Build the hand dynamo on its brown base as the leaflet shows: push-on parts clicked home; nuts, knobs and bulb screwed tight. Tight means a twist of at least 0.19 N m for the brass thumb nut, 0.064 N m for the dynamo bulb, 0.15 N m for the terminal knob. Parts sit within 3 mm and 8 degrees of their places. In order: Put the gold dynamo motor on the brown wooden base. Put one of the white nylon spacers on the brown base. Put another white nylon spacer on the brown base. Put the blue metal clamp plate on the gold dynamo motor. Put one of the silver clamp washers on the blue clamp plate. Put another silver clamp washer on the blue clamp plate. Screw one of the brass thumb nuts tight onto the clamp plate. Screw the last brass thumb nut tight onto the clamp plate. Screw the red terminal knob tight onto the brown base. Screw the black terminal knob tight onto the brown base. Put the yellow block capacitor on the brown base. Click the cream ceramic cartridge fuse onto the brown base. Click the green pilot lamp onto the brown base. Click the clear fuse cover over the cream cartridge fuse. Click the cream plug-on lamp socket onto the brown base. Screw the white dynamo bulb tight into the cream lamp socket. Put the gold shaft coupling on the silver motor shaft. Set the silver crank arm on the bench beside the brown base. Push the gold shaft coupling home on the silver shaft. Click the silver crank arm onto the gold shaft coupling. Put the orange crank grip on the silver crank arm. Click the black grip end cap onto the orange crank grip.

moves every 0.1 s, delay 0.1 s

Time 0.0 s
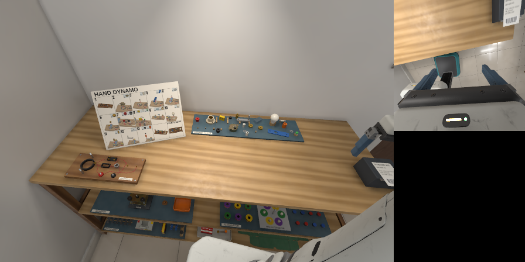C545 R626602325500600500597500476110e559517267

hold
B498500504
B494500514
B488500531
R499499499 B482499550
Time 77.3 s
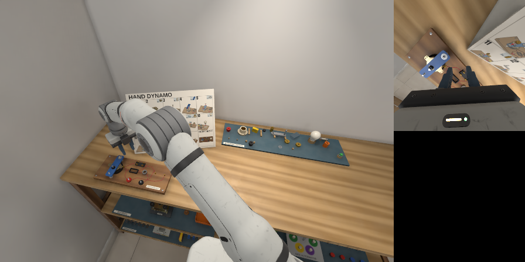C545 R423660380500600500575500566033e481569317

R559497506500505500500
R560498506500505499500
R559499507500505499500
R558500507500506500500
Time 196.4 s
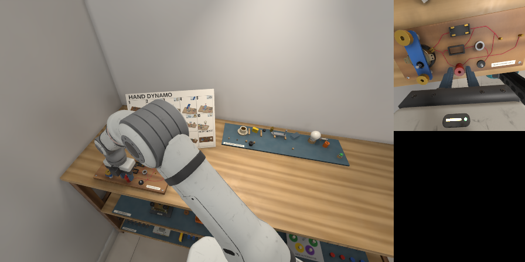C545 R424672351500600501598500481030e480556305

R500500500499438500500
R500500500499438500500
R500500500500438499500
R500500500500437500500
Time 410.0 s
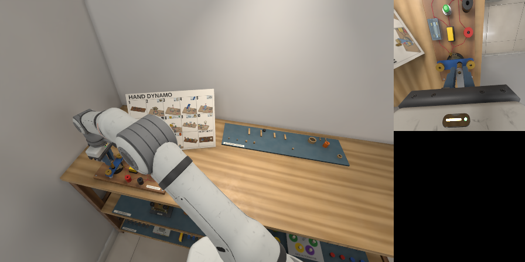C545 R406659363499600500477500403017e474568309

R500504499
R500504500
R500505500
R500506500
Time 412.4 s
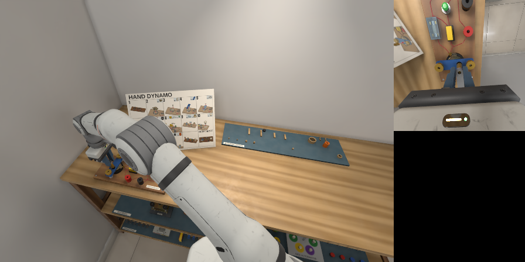C545 R405660363499600500477500403017e473569309

R500507500500500501500
R499507500
R499508500
hold
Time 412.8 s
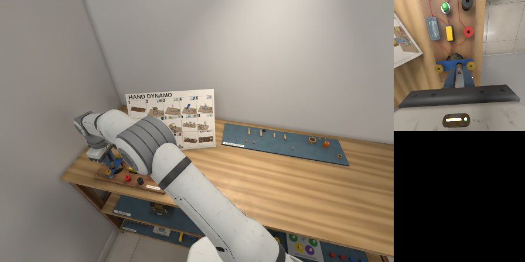C545 R405661363498600500477500403017e473569310

hold
hold
R500503500
R500499500
R500495500
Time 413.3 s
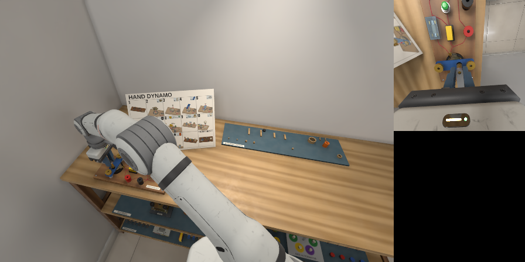C545 R405661363498600500477500403017e473569310

R500491500
hold
R500497500
hold
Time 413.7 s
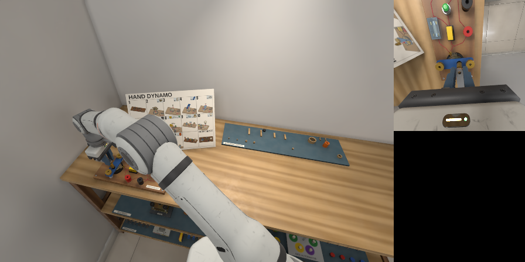C545 R405659363498600500477499403017e474568309

hold
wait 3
R501501499501500501500
R502502499501500502500
R502502499501500503500
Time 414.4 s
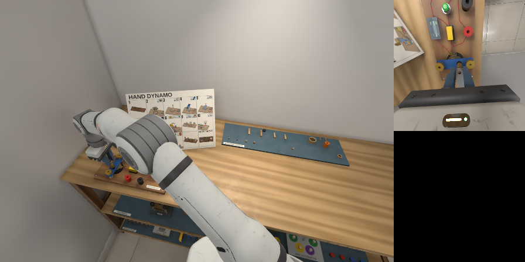C545 R405659363498600500477500403017e474568309

R502502500501500503500
R502501500
R501501499500500501500
R500502500
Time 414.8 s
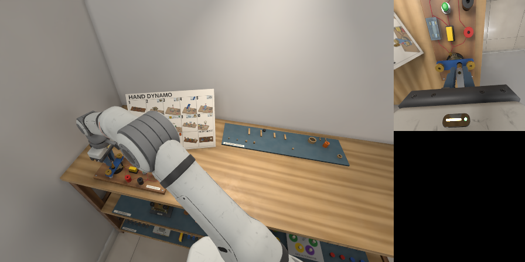C545 R406660363494600502477500403017e476565309

R500503500
R500504500
R500504499
R501506499
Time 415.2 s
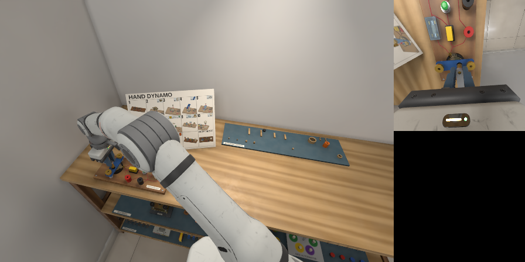C545 R406661363494600501477500403017e476565309

R500508500
hold
hold
R500503500
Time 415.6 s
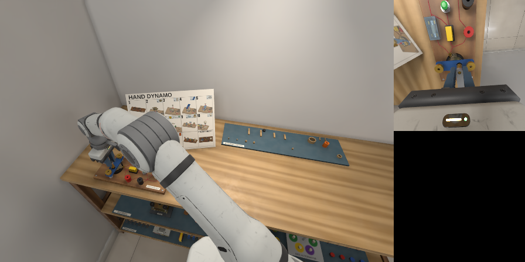C545 R406661363493600502477500403017e475566309

R501499500
R501495500
R500492500
R500493500
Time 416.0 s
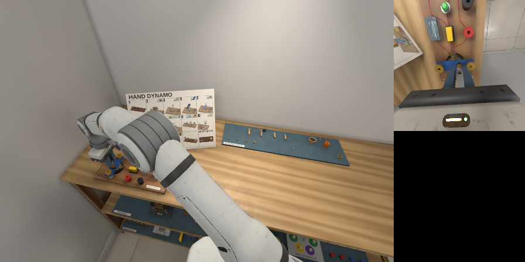C545 R406660363494600501477500403017e476565309

hold
R500499500
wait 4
R501491500
R505483501
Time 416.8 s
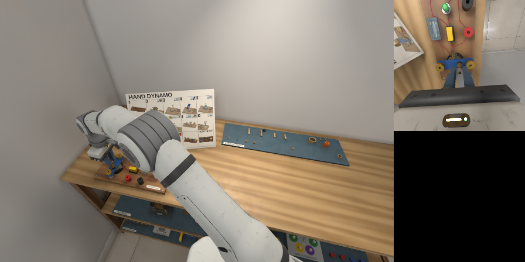C545 R406659363494600501477500403017e476565308

R520479505500501500500
R537484509500502500500
R549493513500502500500
R554502514500502500500
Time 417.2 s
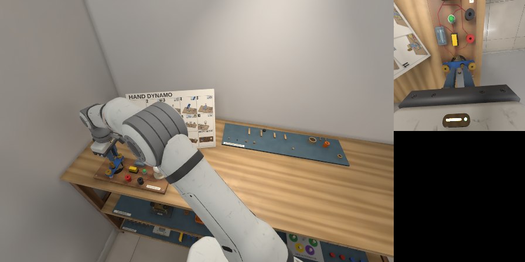C545 R414652365494600502476500403017e481558308

R556509514500502499500
R557511513500503499500
R558512511
R557512510500502500500
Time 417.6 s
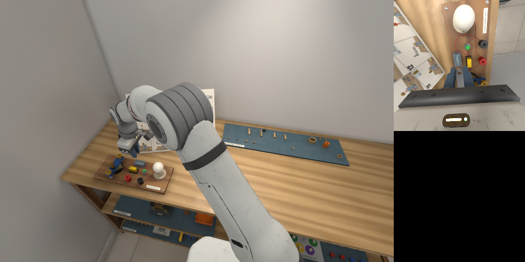C545 R436655370494600502473500404017e493549310

R557513508500502500500
R557514506500502500500
R557515503500502500500
R556515500500502500500
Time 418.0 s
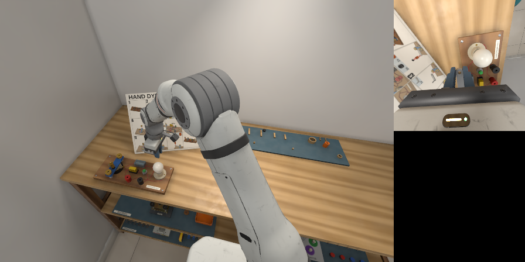C545 R459661373494600502470500405017e503544313

R556516498500502499500
R555518497500502499500
R551522496500502499500
R544526496
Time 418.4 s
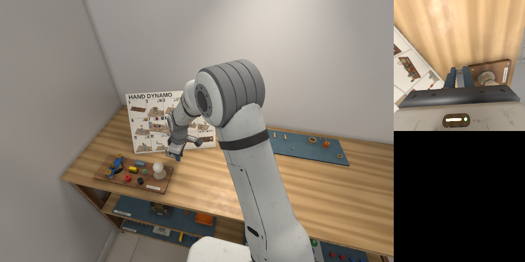C545 R482667373494600502467500405017e513542315

R529525497500501500500
R514521499
R504515499
R501510499
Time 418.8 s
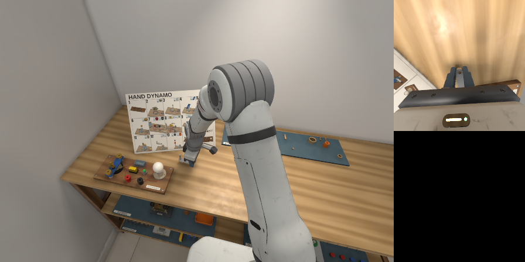C545 R494677372494600502466500406017e518544320

R500507500
R500506500
R500504500
hold
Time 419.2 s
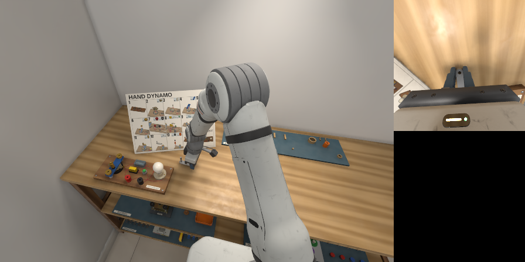C545 R495681372494600502466500406017e517546322

hold
R500500500500500500513
hold
hold
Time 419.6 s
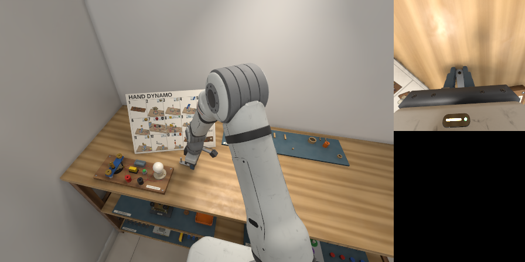C545 R495681372494600502466500406018e517546322

hold
hold
hold
R499495500
R499487500
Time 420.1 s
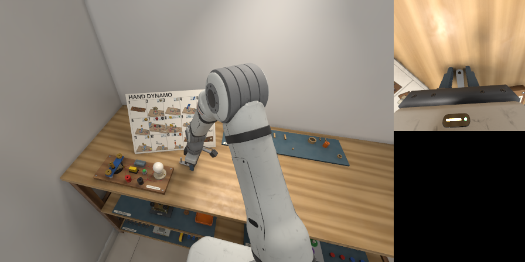C545 R495681372494600502466500406030e517546322

R493477500500497499500
R484469501500493499500
R471466503500488499500
R460469504501483499500
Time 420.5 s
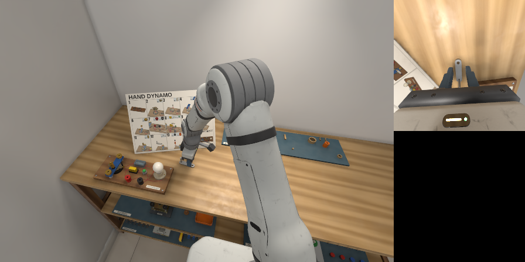C545 R491671372495600502472500404030e517542318

R452474504501479499500
R448478503500478499500
R448481501500478499500
R447483499500478499500
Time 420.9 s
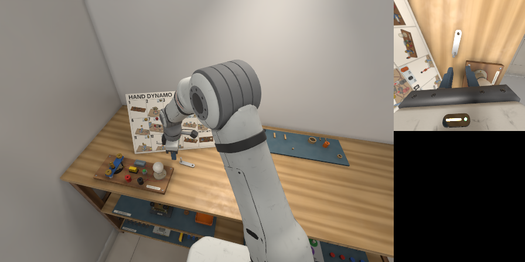C545 R471661374496600501500501400030e510541313

R447485497501478499500
R446486496501478499500
R446488494500478499500
R446489492500478500500
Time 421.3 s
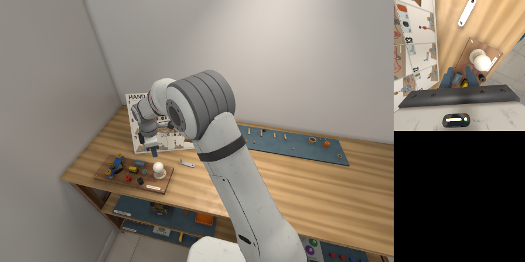C545 R450655373498600501531502405030e500545311

R446491490500478500500
R446492489500478500500
R446493488500479499500
R446496487500479499500
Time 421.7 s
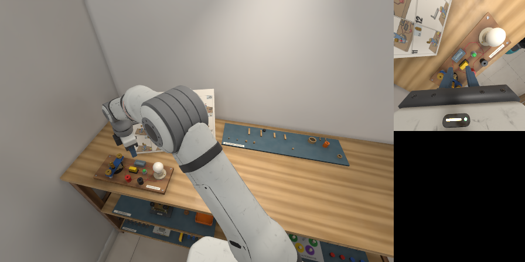C545 R428651369499600501559501419030e489552309

R449499488500480499500
R455505489499482500500
R467511492499487500500
R482515496500493500500
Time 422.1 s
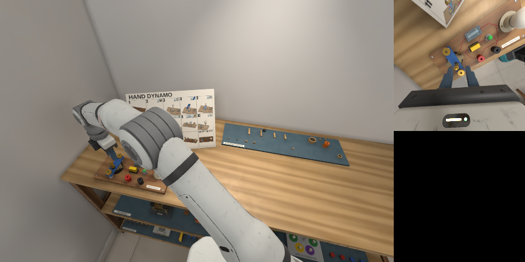C545 R408651364500600500578500437030e477563308

R492512498500497500500
R498506499
hold
hold
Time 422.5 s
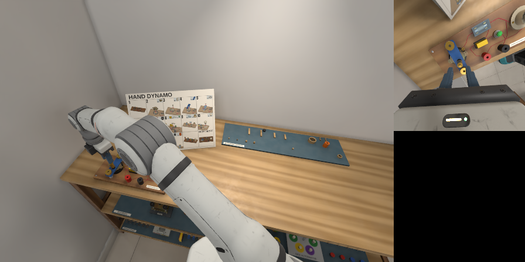C545 R405655363500600500581499441030e474568309

hold
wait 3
R500505500
R500510500
R500515500
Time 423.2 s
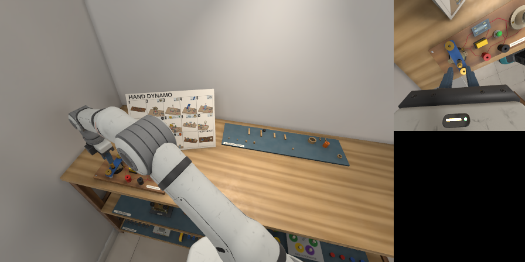C545 R405656363500600500581500441030e474568309

R500516501
R501516500
R501515500
R500513500
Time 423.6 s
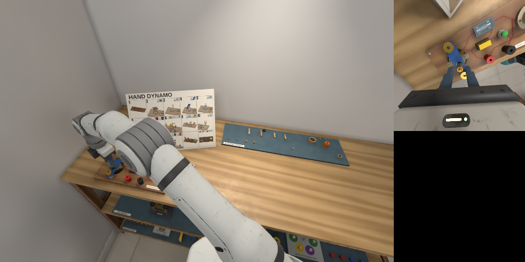C545 R405662363500600500581499441030e473571310

R500511500
R500506500
hold
hold
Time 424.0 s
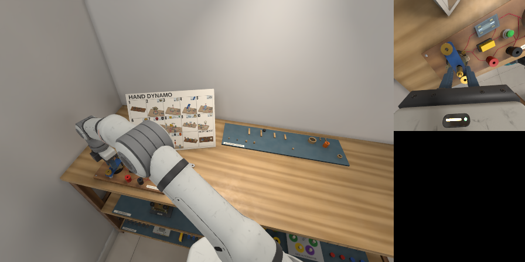C545 R405667363500600500581499441030e472573310

R500499500501500500470
hold
hold
R500500500
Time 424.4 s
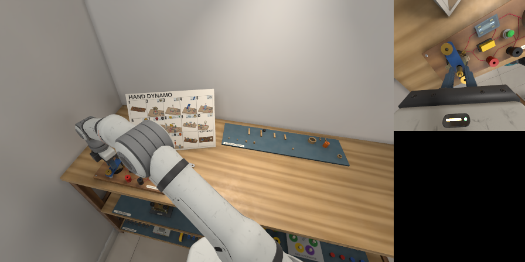C545 R405667363500600501581500441019e472573310

hold
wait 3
R500503500
R500506500
R500510500
